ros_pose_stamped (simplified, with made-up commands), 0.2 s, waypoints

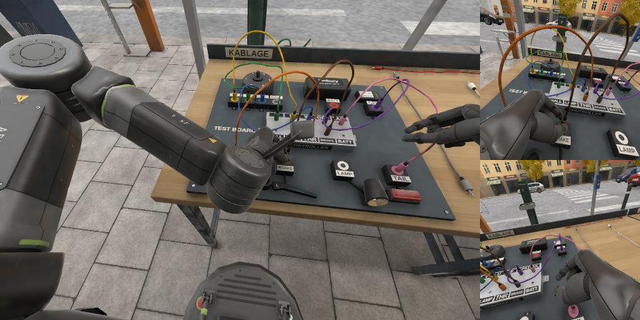R 455 -306 129, 31 60 -74, 89 -46 1, 2, tips 15 35 124, 16 59 125, 6 43 74, -10 40 66, -22 39 60. L 423 -57 65, 27 -61 -74, -92 -40 -1, 0, tips 15 -37 124, 17 -59 127, 7 -45 63, -10 -43 56, -22 -42 51. Base. Camera 147 8 420, 57 9 -82, 12 -99 -2
right_pose: {position: {x: 0.4550, y: -0.3063, z: 0.1290}, orientation: {x: -0.795, y: -0.487, z: -0.309, w: 0.185}}
right_gripper: {position: 0.0015}
right_thumb: {thumb_x: 0.0152, thumb_y: 0.0346, thumb_z: 0.1243}
right_index: {index_x: 0.0157, index_y: 0.0589, index_z: 0.1255}
right_middle: {middle_x: 0.0063, middle_y: 0.0434, middle_z: 0.0745}
right_ring: {ring_x: -0.0100, ring_y: 0.0401, ring_z: 0.0662}
right_little: {little_x: -0.0217, little_y: 0.0394, little_z: 0.0595}
left_pose: {position: {x: 0.4228, y: -0.0574, z: 0.0651}, orientation: {x: 0.778, y: -0.515, z: 0.304, w: 0.194}}
left_gripper: {position: 0.0000}
left_thumb: {thumb_x: 0.0148, thumb_y: -0.0369, thumb_z: 0.1244}
left_index: {index_x: 0.0167, index_y: -0.0587, index_z: 0.1271}
left_middle: {middle_x: 0.0068, middle_y: -0.0452, middle_z: 0.0632}
left_ring: {ring_x: -0.0101, ring_y: -0.0429, ring_z: 0.0560}
left_little: {little_x: -0.0222, little_y: -0.0421, little_z: 0.0510}
base: {forward: 0.0000, left: 0.0000, turn_left: 0.000}

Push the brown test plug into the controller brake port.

right_pose: {position: {x: 0.4551, y: -0.3063, z: 0.1290}, orientation: {x: -0.795, y: -0.487, z: -0.309, w: 0.186}}
right_gripper: {position: 0.0020}
right_thumb: {thumb_x: 0.0152, thumb_y: 0.0343, thumb_z: 0.1244}
right_index: {index_x: 0.0156, index_y: 0.0594, index_z: 0.1256}
right_middle: {middle_x: 0.0061, middle_y: 0.0433, middle_z: 0.0744}
right_ring: {ring_x: -0.0102, ring_y: 0.0402, ring_z: 0.0662}
right_little: {little_x: -0.0211, little_y: 0.0389, little_z: 0.0598}
left_pose: {position: {x: 0.4224, y: -0.0574, z: 0.0612}, orientation: {x: 0.779, y: -0.512, z: 0.307, w: 0.190}}
left_thumb: {thumb_x: 0.0168, thumb_y: -0.0589, thumb_z: 0.1154}
left_index: {index_x: 0.0197, index_y: -0.0367, index_z: 0.1181}
left_middle: {middle_x: 0.0068, middle_y: -0.0452, middle_z: 0.0631}
left_ring: {ring_x: -0.0102, ring_y: -0.0433, ring_z: 0.0564}
left_little: {little_x: -0.0218, little_y: -0.0422, little_z: 0.0511}
base: {forward: 0.0000, left: 0.0001, turn_left: 0.000}
